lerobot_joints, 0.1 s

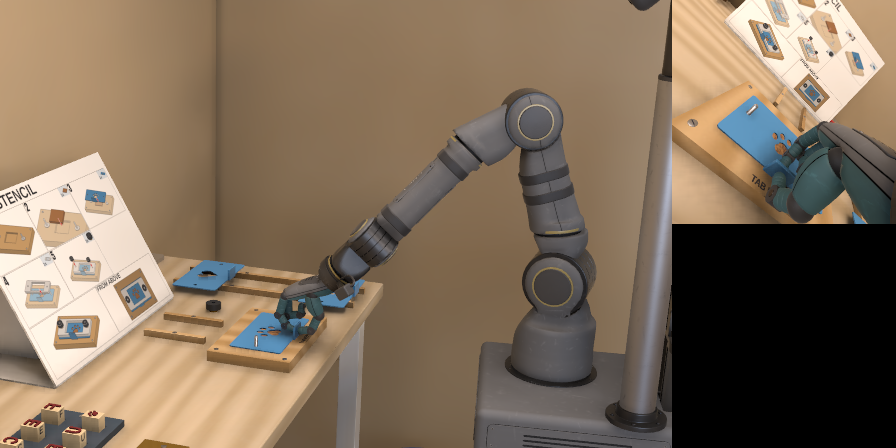R joints 14 8 24 130 -87 18 102, 484 32 874, 11 -3 -99, 97 -22 11, 0, tips 14 29 91, 16 44 92, 5 38 53. Torso joints 478. Base. Camera 179 1667 1549, 14 -95 -28, -99 -16 4
{"j1.pos": 14.0, "j2.pos": 7.8, "j3.pos": 23.9, "j4.pos": 130.2, "j5.pos": -87.4, "j6.pos": 17.9, "j7.pos": 101.9, "grip.pos": 0, "thumb_x.pos": 14.4, "thumb_y.pos": 28.7, "thumb_z.pos": 90.6, "index_x.pos": 16.1, "index_y.pos": 44.1, "index_z.pos": 92.3, "middle_x.pos": 5.5, "middle_y.pos": 37.7, "middle_z.pos": 52.5, "t1.pos": 478.1, "forward.pos": 0.0, "left.pos": 0.0, "turn_left.pos": 0.0}

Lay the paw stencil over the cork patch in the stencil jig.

{"j1.pos": 14.0, "j2.pos": 7.8, "j3.pos": 23.8, "j4.pos": 130.2, "j5.pos": -87.5, "j6.pos": 17.9, "j7.pos": 101.9, "grip.pos": 9, "thumb_x.pos": 14.4, "thumb_y.pos": 22.7, "thumb_z.pos": 90.6, "index_x.pos": 15.1, "index_y.pos": 52.1, "index_z.pos": 92.3, "middle_x.pos": 5.5, "middle_y.pos": 37.7, "middle_z.pos": 54.5, "t1.pos": 478.1, "forward.pos": 0.0, "left.pos": 0.0, "turn_left.pos": 0.0}
